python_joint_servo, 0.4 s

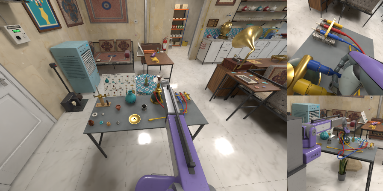R joints -1 90 251 -15 -78 99, 850 -8 151, 25 38 -89, 2 -92 -39, 0, tips 17 37 104, 19 58 105, 7 32 70, -8 28 64, -17 31 56. Torso joints 629. Base. Camera 42 175 858, 76 4 -65, 5 -100 0
arm.servo_j([-0.024, 1.572, 0.251, -0.261, -1.362, 1.736])
arm.gripper.move(0.000)
arm.move_thumb(0.017, 0.037, 0.104)
arm.move_index(0.019, 0.058, 0.105)
arm.move_middle(0.007, 0.032, 0.070)
arm.move_ring(-0.008, 0.028, 0.064)
arm.move_little(-0.017, 0.031, 0.056)
torso.move(0.629)
base.move(0.000, 0.000, 0.000)

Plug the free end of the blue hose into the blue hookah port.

arm.servo_j([-0.025, 1.573, 0.252, -0.262, -1.364, 1.739])
arm.gripper.move(0.005)
arm.move_thumb(0.017, 0.029, 0.106)
arm.move_index(0.018, 0.066, 0.105)
arm.move_middle(0.006, 0.036, 0.086)
arm.move_ring(-0.009, 0.030, 0.077)
arm.move_little(-0.018, 0.032, 0.070)
